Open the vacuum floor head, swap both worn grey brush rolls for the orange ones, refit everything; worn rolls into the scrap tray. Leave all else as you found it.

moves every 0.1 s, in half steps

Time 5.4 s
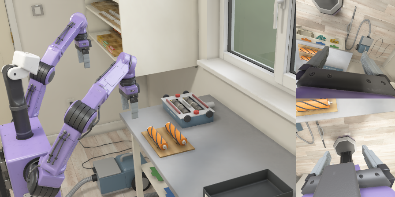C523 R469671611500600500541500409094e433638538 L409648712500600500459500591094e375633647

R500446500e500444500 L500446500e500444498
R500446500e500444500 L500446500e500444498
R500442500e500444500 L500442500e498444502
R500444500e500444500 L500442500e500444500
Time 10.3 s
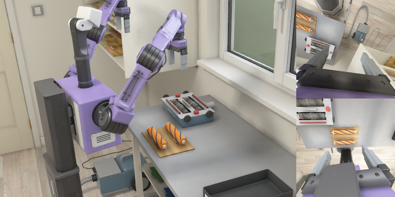C523 R527645672500600500546500411094e493609597 L461622770500600500454500589094e428605701

L491498498 B527499476
B515499488
R492496501 L488498500
hold
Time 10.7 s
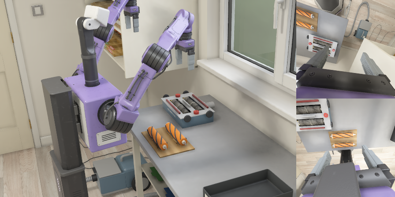C523 R533645671500600500544500410094e498609596 L470622771500600500456500590094e438605703

hold
hold
L506500499
hold
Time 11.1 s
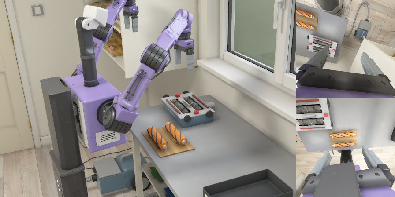C523 R532645671500600500543500410094e498609597 L469622771500600500456500590094e437605703

hold
hold
hold
hold
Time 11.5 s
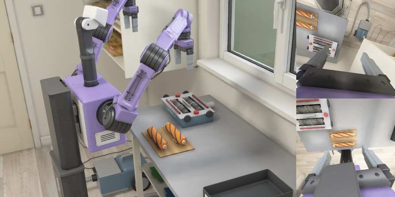C523 R532645671500600500543500410094e498609597 L469621771500600500456500590094e437605703

hold
B500500500
Le480490504
Le465484509
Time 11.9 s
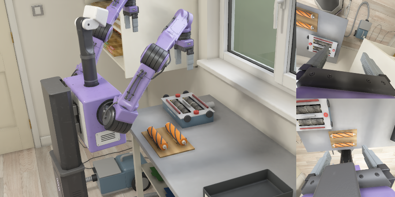C523 R532645671500600500543500410094e498609596 L469621771500600500456500590094e437604703

Le454480513
R503512507500506500500 L506510501500514500500
R510534520500518500500 L522532500500540500500
R517564537500534500500 L541562500500572500500e505502493
